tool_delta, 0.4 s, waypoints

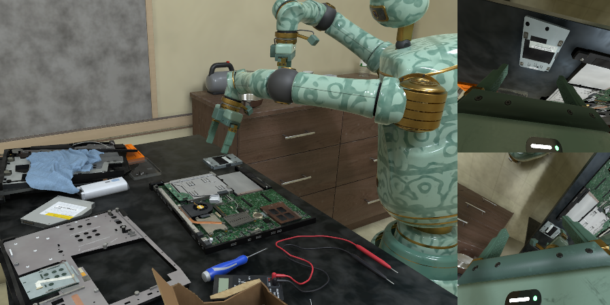R 173 268 1314, 0 100 0, -26 0 -96, 110. L -34 466 1298, -32 93 -17, 46 0 -89, 100. Camera 532, 0 36 93, 100 -1 0

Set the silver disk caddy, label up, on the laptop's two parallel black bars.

R500500500 L495504555500500500500
